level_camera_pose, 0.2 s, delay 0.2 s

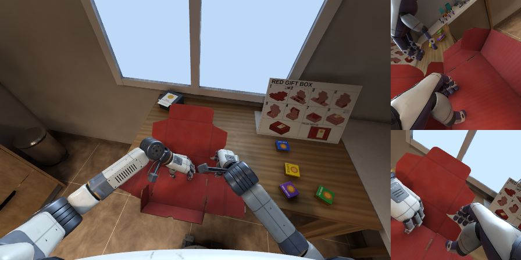R 88 596 308, -16 98 11, 12 -9 99, 50, tips 15 14 125, 21 80 125, 4 79 125, -13 80 122, -27 83 109. L -63 690 309, -5 100 0, -100 -5 4, 49, tips 15 -14 124, 22 -78 125, 4 -77 125, -12 -80 122, -27 -82 109. Base. Head 0 50. Camera 709, 0 76 65, 100 0 0
R522649327484598511512491599050t500500500i500500500m500500500r500500500l500500500 L484673327495600500400495504049t500500500i500500500m500500500r500500500l500500500 B500500500 E500500

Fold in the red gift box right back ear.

R522649328484598511512491599050t501499500 L486675333493600501400493504049t499500500i498501501m499496500r499500500
